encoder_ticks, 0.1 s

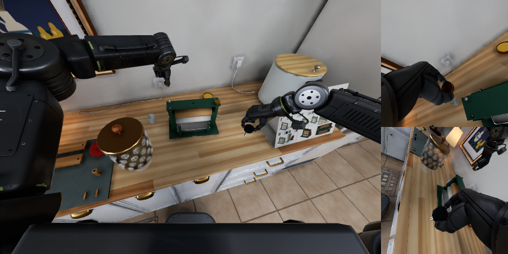R joints 82 76 -84 119 105 -56 -29, 434 -233 265, 0 0 -100, 40 92 0, 18, tips 12 18 104, 12 59 105, 6 38 53, -9 36 47, -19 35 43. L joints 108 20 -112 75 73 -70 81, 662 110 318, 1 0 -100, -93 -37 0, 14, tips 13 -21 104, 13 -56 105, 5 -38 53, -8 -35 47, -18 -35 43. Torso joints 912. Base. Head 0 52. Camera 128 -2 660, 61 0 -79, 0 -100 0
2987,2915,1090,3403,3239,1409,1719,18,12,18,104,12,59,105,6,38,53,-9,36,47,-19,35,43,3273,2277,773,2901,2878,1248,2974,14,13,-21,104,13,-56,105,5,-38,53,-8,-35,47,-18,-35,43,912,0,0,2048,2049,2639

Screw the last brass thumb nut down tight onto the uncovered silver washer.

2989,2916,1090,3410,3235,1409,1727,3,13,32,102,15,46,101,6,38,54,-9,36,47,-18,35,43,3277,2284,773,2911,2876,1247,2978,0,14,-34,101,15,-44,102,5,-38,53,-8,-35,48,-18,-35,42,912,0,0,2048,2048,2639
